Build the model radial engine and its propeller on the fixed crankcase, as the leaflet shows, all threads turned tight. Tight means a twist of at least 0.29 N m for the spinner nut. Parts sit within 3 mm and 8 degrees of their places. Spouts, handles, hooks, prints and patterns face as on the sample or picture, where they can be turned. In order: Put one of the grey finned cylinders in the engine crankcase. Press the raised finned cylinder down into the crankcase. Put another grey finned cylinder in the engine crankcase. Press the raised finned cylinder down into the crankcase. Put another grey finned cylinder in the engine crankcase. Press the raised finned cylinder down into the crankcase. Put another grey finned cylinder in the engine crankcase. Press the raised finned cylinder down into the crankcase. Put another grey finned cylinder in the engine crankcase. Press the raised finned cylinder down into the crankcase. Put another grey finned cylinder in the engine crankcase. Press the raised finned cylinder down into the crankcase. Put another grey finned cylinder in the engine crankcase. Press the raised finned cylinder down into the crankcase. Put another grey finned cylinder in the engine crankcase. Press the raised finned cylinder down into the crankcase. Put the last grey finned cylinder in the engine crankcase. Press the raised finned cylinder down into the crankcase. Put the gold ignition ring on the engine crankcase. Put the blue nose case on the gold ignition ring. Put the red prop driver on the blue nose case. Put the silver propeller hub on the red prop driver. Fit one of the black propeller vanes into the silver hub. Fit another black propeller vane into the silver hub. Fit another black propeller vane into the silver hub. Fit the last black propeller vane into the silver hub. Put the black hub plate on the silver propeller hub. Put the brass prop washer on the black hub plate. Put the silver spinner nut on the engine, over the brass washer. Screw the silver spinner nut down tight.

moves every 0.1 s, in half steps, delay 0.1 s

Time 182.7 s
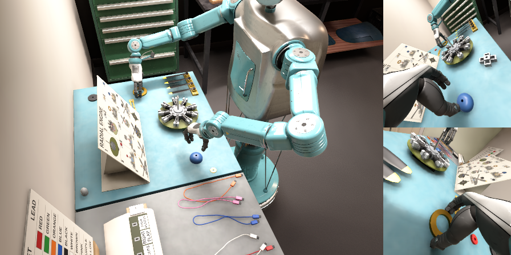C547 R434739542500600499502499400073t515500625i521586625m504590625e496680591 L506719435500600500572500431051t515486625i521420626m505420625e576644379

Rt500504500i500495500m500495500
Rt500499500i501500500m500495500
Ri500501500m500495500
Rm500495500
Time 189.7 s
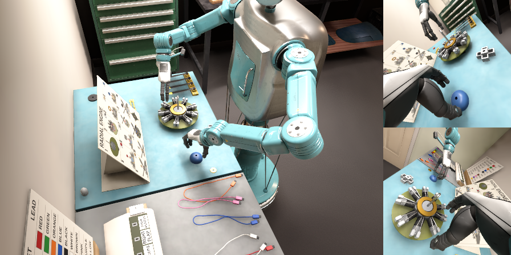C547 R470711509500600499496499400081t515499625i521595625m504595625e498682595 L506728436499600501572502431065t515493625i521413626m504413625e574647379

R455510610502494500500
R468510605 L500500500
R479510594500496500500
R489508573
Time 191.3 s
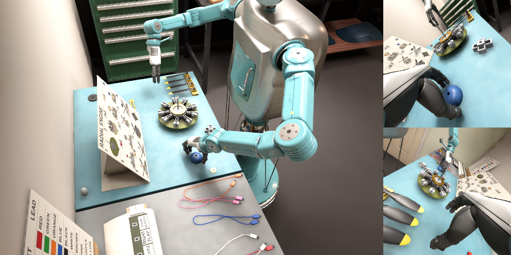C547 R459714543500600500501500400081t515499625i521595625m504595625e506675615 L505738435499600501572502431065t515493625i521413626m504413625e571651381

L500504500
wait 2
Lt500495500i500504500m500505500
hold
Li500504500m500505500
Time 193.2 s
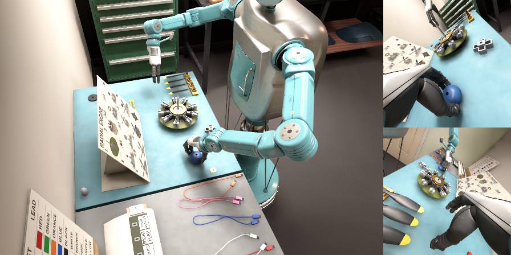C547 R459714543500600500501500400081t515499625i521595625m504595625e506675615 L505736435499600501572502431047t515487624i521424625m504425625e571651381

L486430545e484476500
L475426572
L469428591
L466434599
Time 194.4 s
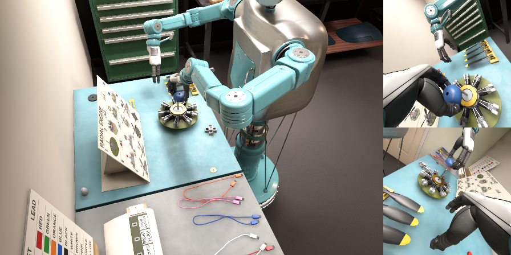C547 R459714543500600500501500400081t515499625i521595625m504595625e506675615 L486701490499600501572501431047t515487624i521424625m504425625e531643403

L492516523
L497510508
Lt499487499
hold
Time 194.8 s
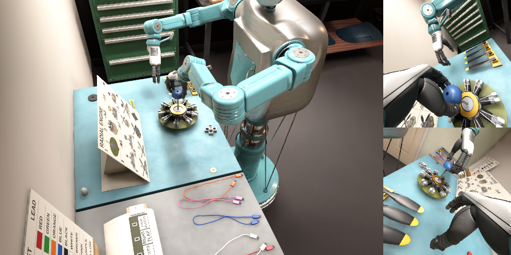C547 R459714543500600500501500400081t515499625i521595625m504595625e506675615 L485703495499600501572502431047t515487624i521425625m504425625e526645409

hold
L500504498498500500500
L500508498
L500510500498500500500
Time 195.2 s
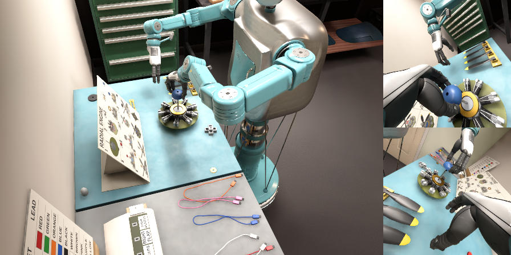C547 R459714543500600500501500400081t515499625i521595625m504595625e506675615 L485703495499600500572501431047t514487625i521425625m504425625e526645409

L500512500
L500514500
L500516500
L500516500
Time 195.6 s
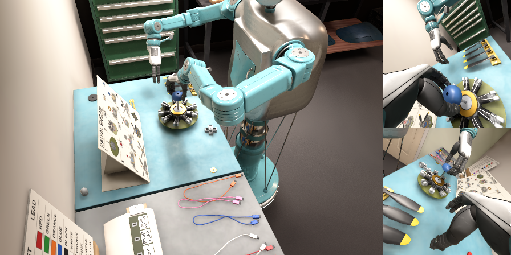C547 R459714543500600500501500400081t515499625i521595625m504595625e506675615 L485706495499600500572501431047t514487625i521425625m504425625e526646409

L500516500
hold
hold
Lt501487498
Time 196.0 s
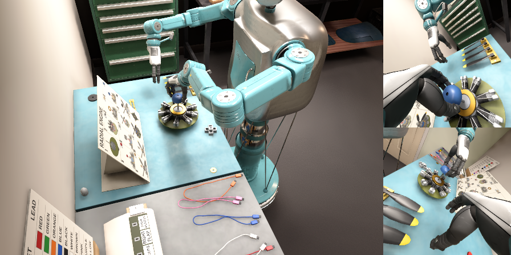C547 R459714543500600500501500400081t515499625i521595625m504595625e506675615 L485708495499600500572501431047t514487625i521425625m504425625e526648410

hold
hold
L500514500
L500530500e500512504
L500544500
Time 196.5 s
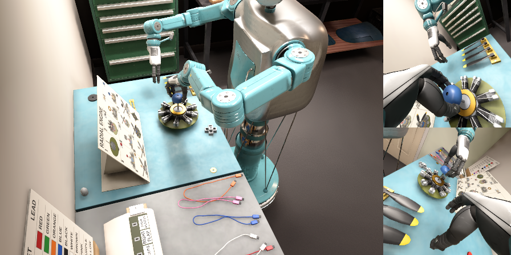C547 R459714543500600500501500400081t515499625i521595625m504595625e506675615 L485709495499600500572501431047t515487624i521425625m504425625e526649410

L500546500
L500546498
L500542500
L500532500
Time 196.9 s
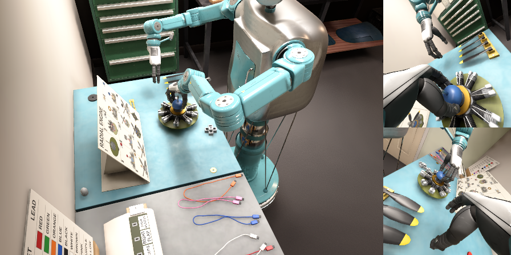C547 R459714543500600500501500400081t515499625i521595625m504595625e506675615 L485719495499600500572501431047t515487624i521425625m504425625e527654411

L500520500
hold
hold
Lt501490499i500505499m500504499
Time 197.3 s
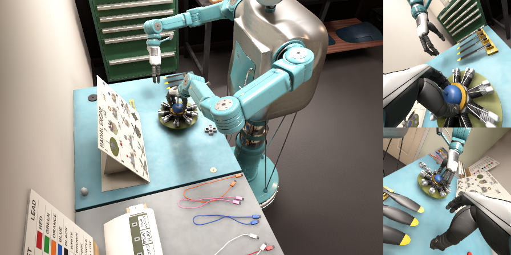C547 R459714543500600500501500400081t515499625i521595625m504595625e506675615 L485723495499600500572501431048t515488624i521425625m504425625e527657411

Lt500497500i500502500m500501500
Lt500501500i500499500m500499500
Lt500501500i500499500m500498500
Lt500501500i500498500m500498500
Lt500502500i500497500m500497500
Lt500505500i500492500m500492500
Lm500489500
Lt500502500m500489500
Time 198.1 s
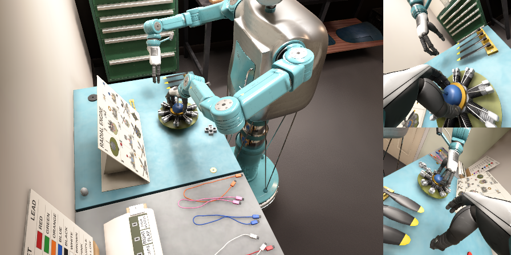C547 R459714543500600500501500400081t515499625i521595625m504595625e506675615 L485723495499600500572501431058t515492624i521418625m504421625e527657411

L500500500t500499500m500491500
Lt500498500m500499500
Lm500502500
L500498500m500503500
hold
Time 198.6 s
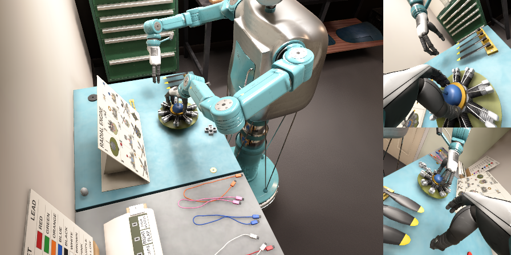C547 R459714543500600500501500400081t515499625i521595625m504595625e506675615 L485723495499600500572501431063t515492624i521415625m504413625e527657411

L500494500
L498484500
L498474500
L500472500
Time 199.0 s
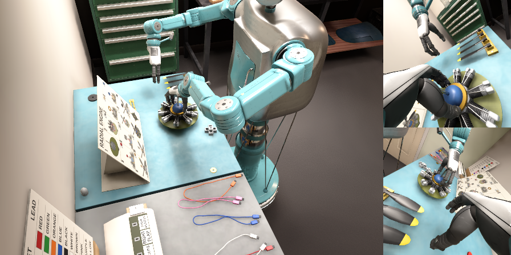C547 R459714543500600500501500400081t515499625i521595625m504595625e506675615 L485722495499600500572501431062t515492624i521415625m504414625e527656411

L500476500
L500484500
hold
hold
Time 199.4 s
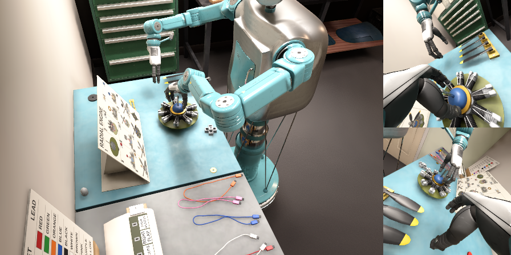C547 R459714543500600500501500400081t515499625i521595625m504595625e506675615 L485717495499600500572501431062t515492624i521415625m504414625e527653410

hold
L500484500e496482500
L497466494
L485456470500496500500
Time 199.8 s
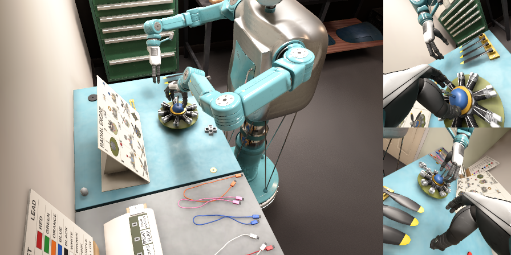C547 R459714543500600500501500400081t515499625i521595625m504595625e506675615 L485714495499600500572501431062t515492624i521415625m504414625e527652410

L475458443500492500500
L472462413500484500500
L476468391500474498500
L487472378500470498500e564474436
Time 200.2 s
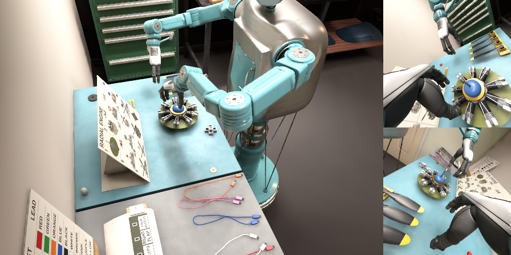C547 R459714543500600500501500400081t515499625i521595625m504595625e506675615 L480706480499600500578501437062t515492624i521415625m504414625e531645403

L502476378500470498500e575474435
L517478385500472498500
L528482398500478500500
L529488422500488500500
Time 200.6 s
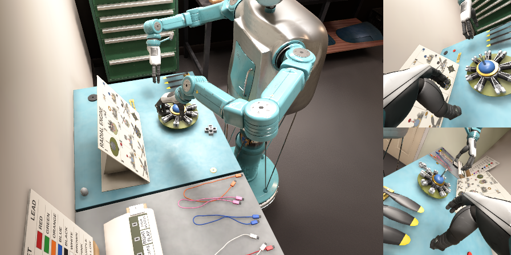C547 R459714543500600500501500400081t515499625i521595625m504595625e506675615 L481701455500600500589500455062t515492624i521415625m504414625e546641390

L525494450
L512498477
hold
L500500500
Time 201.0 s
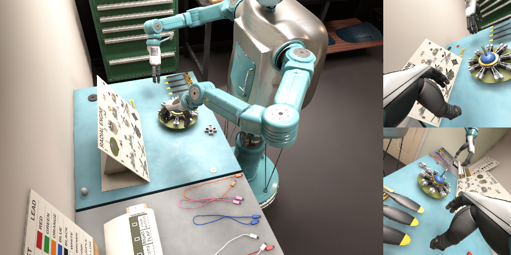C547 R459714543500600500501500400081t515499625i521595625m504595625e506675615 L486700446500600500591500458062t515492624i521415625m504414625e558640384

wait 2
Ri500501500m500499500
Rt500497500i498503500m500488499
Rt500493500i496507500m501461482
Rt500491499i495508499m502455463
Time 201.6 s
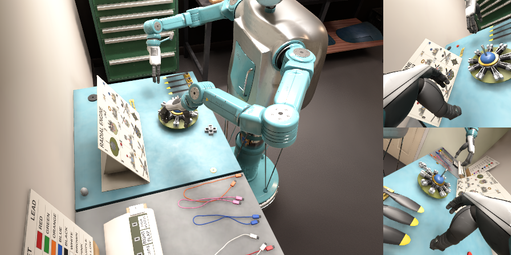C547 R459714543500600500501500400080t515497625i520598625m504587624e506675615 L486700446500600500591500458062t515492624i521415625m504414625e558640384

Rt500493498i496506498m502465458
Rm502486471
hold
Rm500498493
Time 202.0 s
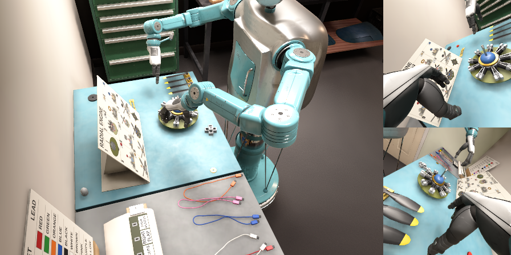C547 R459714543500600500501500400069t515489623i515602625m506544580e506675615 L486700446500600500591500458062t515492624i521415625m504414625e558640384

Rt500499500m500500495
hold
R490502499500502500500t500511502i499496500
R472508495500504500500t501516501i500491500
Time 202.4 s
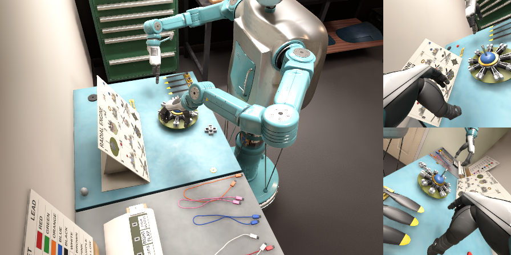C547 R459714543500600500501500400069t515488623i515601625m506544574e506675615 L486700446500600500591500458062t515492624i521415625m504414625e558640384

R448512493500514500500t500516498i500491500
R425516491502534500500t500512492i500494498
R413520488502554500500t500512485i500493490e479502470
R411520487500568502500t500510485i500489483
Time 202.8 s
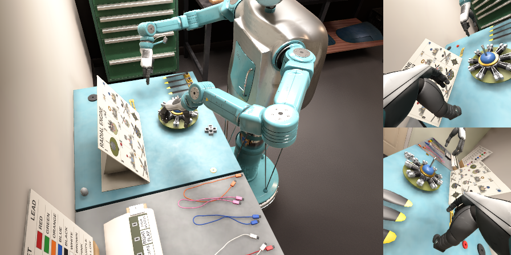C547 R446717541501600500484500401043t515508619i515589625m506544574e503676610 L486700446500600500591500458062t515492624i521415625m504414625e558640384

R413520488500576502500t501510490i501490484
R415522490500580502500t500504496i501491491
R413524488500582502500t501503498i501497497
R413526488500582502500t500502499i500496499
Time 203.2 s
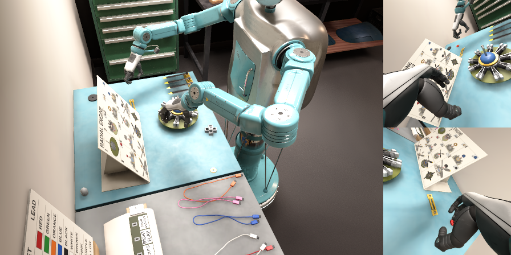C547 R428722539501600500435501424026t516519607i516575608m506544574e499678603 L486700446500600500591500458062t515492624i521415625m504414625e558640384

R413528488502576504500t500504499i500497499m500500499
R415530488502564504500t500501500i500499500m500499500 L500500500500498500500
R427534489502546502500t500502499i500497499
R448536493500524502500t501507498i502491497m500500497
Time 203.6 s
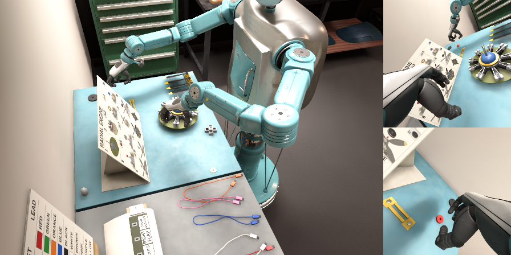C547 R410728536501600500406501465022t516521606i517573607m506543574e494680587 L486700446500600500591500459062t515492624i521415625m504414625e558640384

R470528497500510502500t500499500i500499500m500501500
R488514501t500498501i499503501
R498504500502500502500m500500502
R500500500
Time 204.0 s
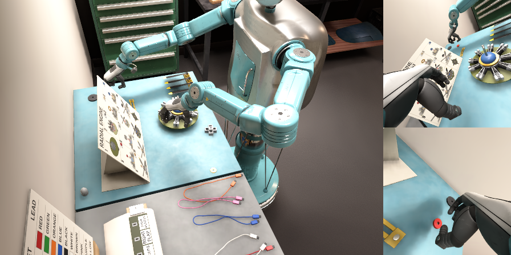C547 R405733535501600500404501472021t516522606i517571607m506544574e491678577 L486700446500600500591500459062t515492624i521415625m504414625e558640384

hold
hold
hold
R498520498
R496538498
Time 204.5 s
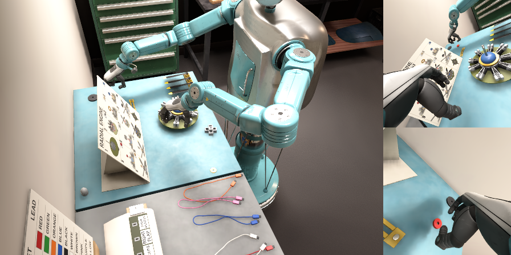C547 R405733535500600500404500472022t516521606i517572607m506544574e491679578 L486700446500600500591500459062t515492624i521415625m504414625e558640384

R496544498
R498536500
R500528502
R500520500
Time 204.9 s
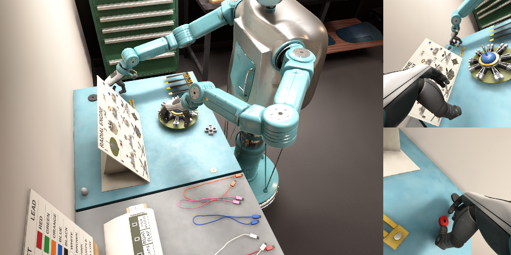C547 R404742535500600500404500472022t516521606i517572607m506544574e491679573 L486700446500600500591500459062t515492624i521415625m504414625e558640384

R500510500
hold
hold
R500500500t501505500i501496500
hold
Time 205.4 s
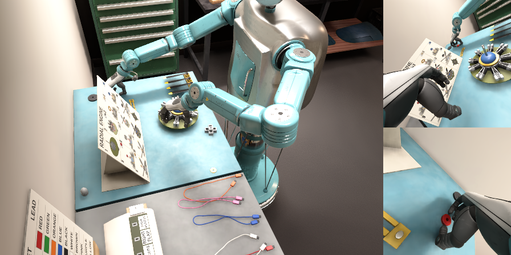C547 R404743535500600500404500472022t516521606i517572607m506544574e491680572 L486700446500600500591500459062t515492624i521415625m504414625e558640384

Ri501496501
Ri500496501
Rt500501500i500496500
Rt500502500i500495500
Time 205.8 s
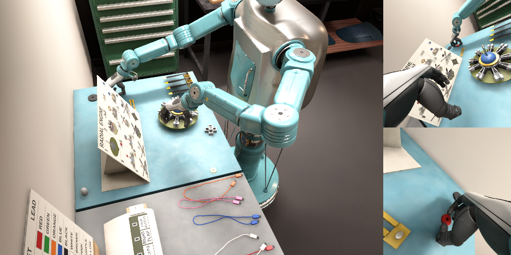C547 R404743535500600500404500472015t517526606i518568608m506544574e491680572 L486700446500600500591500459062t515492624i521415625m504414625e558640384

Rt500503500i500495500
Rt500500499i500499499
Rt500502498i500497498m500500498
Rt500505498i501495497m500500497
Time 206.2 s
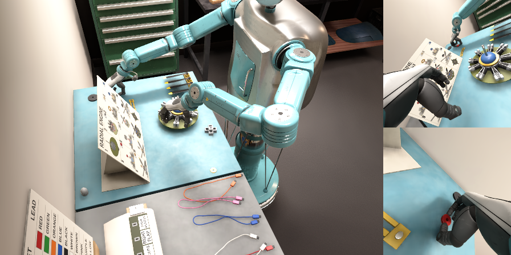C547 R404743535500600500404500472012t517527607i517565608m506544574e491680572 L486700446500600500591500459062t515492624i521415625m504414625e558640384

R500492500m500500497
R500476500t500506499i501493498m500500497
R504464498m500500497
R515458491m500500497
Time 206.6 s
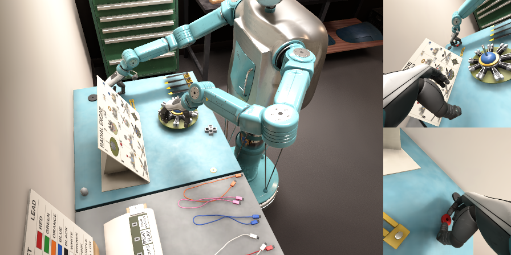C547 R404741535500600501404500472011t517528606i518564607m506544571e491680573 L486700446500600500591500459062t515492624i521415625m504414625e558640384

R536456481498496500500m500500497
R564450466498488500500t501504498i501495498m500500497
R587448456500478500500t501503498m500500497
R597450451500464498500t500504498m500500497e519508552
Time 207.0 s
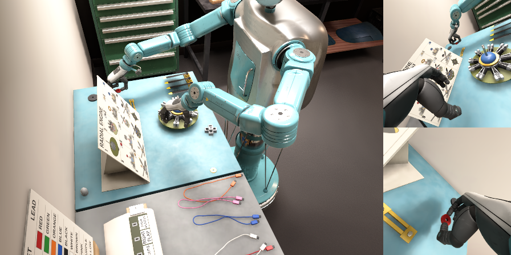C547 R412732531500600500405499469011t517528607i517564608m506544567e494682581 L486700446500600500591500459062t515492624i521415625m504414625e558640384

R601454449500454498500e514500546
R601458447500450498500t500505498i501494497m500501498e511496535
R601460447500448498500
R601460447500448498500
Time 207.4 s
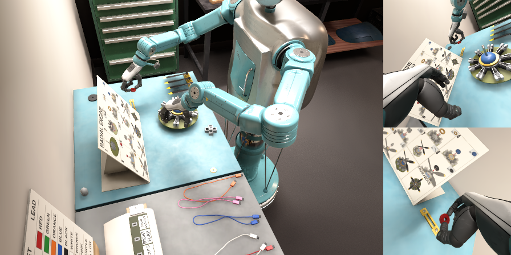C547 R432722521499600500418499442010t518529607i518564608m506544564e497683591 L486700446500600500591500459062t515492624i521415625m504414625e558640384

R601462447500448498500
R602464445498448498500
R602464445498448498500
R604464446500450498500
